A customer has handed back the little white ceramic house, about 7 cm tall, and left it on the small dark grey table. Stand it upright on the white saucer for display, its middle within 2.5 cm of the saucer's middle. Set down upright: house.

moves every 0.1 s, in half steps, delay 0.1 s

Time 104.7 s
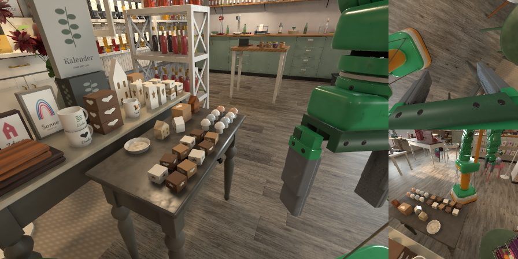C529 R536549290494599492401493486094e584431302

hold
R498502508
R492504524503500501500
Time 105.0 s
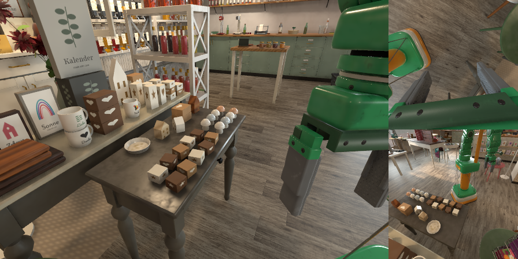C529 R536550291494599492401493486094e584431302

R481508552506498501500
R472512582508496502500
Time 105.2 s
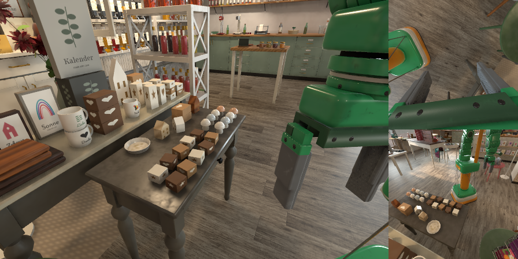C529 R534550296494600494401493486094e582432305

R465516604511496502500
R459518614512496504500
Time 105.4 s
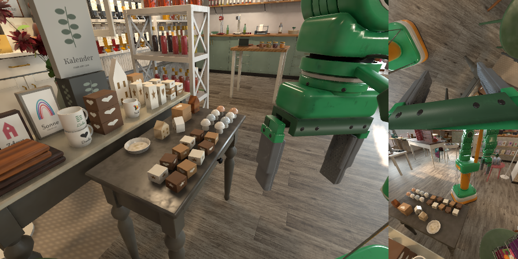C529 R530552307493600497402493484094e578433310

R458518620515494505500
R457518621516494506500
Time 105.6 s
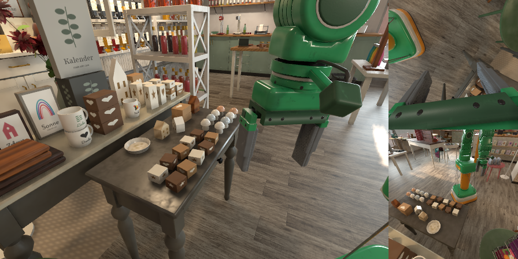C529 R526555320492600502402493481094e574435316

R457518621516494506500
R458520623515494505495
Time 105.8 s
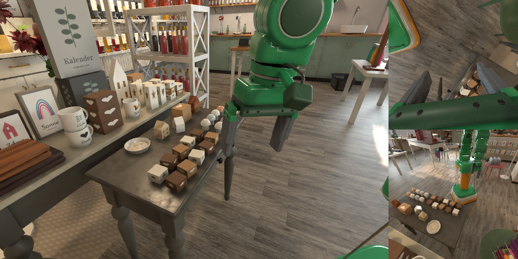C529 R521557334490599507403492478094e571438322

R457520621517494504500e465528556
R455520622518496505493
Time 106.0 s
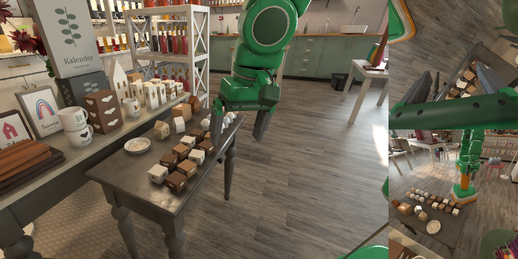C529 R517559347490599511403493476089e566441329

R455520622516496506500
R457522621516494506495
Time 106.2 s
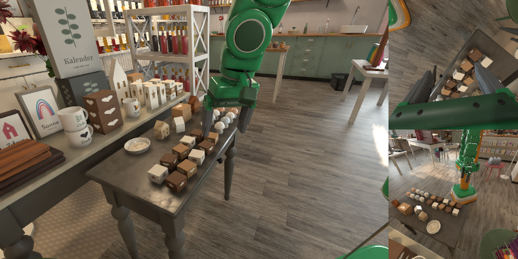C529 R512562360488598516404492474084e562445336

R460522619517494504500
R458522620517494504496
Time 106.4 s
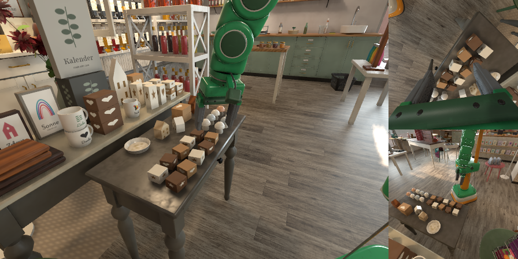C529 R507564373487597521404493471079e558449342

R455522619518494505500
R458524620518494505496
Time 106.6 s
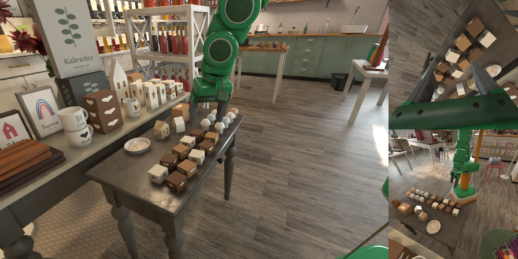C529 R502567386485595527405494469075e554453349

R458526620517494504500
R457526618517494504496
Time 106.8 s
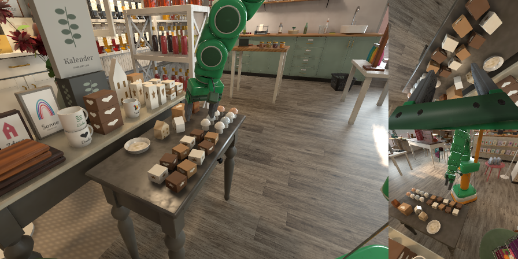C529 R497571403484593532406496466067e551459356

R456526616518494505500
R454528617516494506500
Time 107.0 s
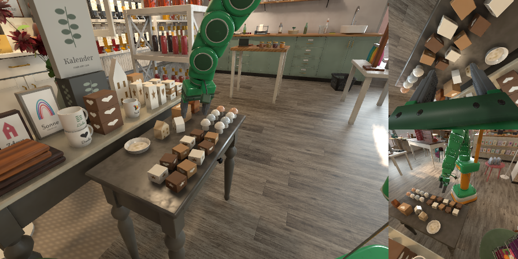C529 R493573413483592536407497465067e548465364

R458532615517494504500
R458534615517494504500
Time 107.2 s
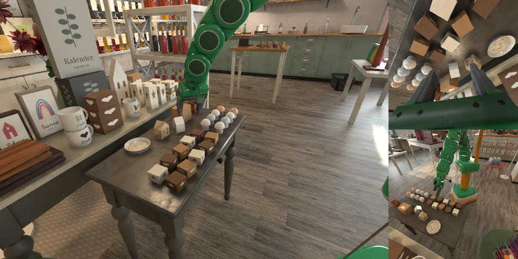C529 R488577426482589541407498463067e545473372

R460538611515496505500
R461544606513496506500
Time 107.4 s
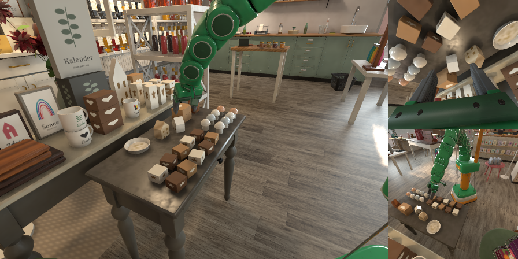C529 R484581438481587545408500462067e543481381

R464542592510496505500e488572567
R472546571e487564554
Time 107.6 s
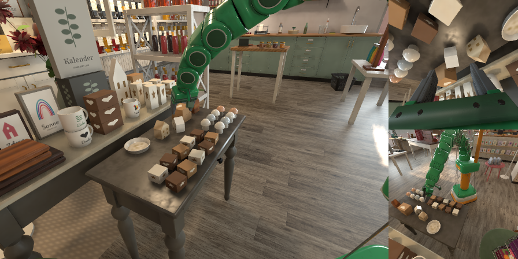C529 R481586449480586547408501461067e541490389

R480534546505498504500e492550536
R489526526
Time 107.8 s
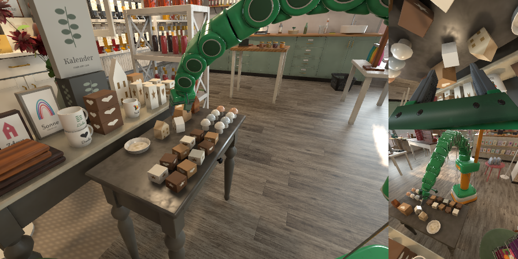C529 R479591454480585548408501460067e540496393

R490510511
R498506504
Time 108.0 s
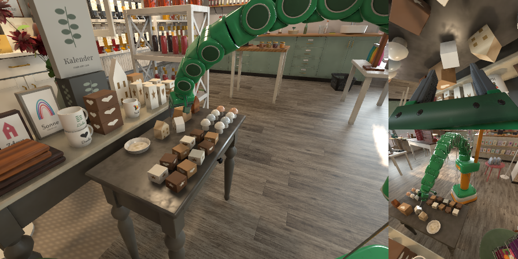C529 R477592456479585549408500460067e540498394

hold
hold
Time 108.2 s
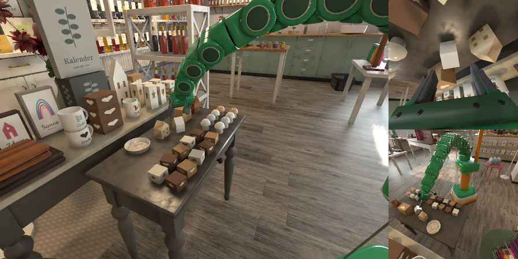C529 R478593456479585549408500460067e540498394

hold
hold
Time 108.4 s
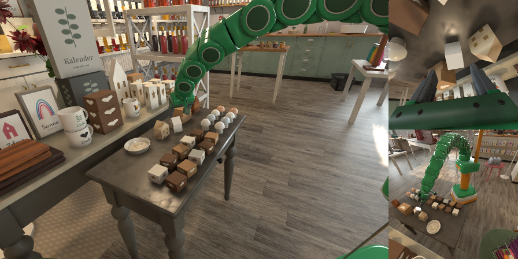C529 R478593456478584549408500460067e540498394

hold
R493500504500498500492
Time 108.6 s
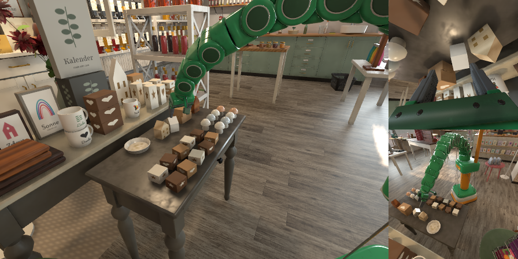C529 R478593456478584549408500460067e540498394

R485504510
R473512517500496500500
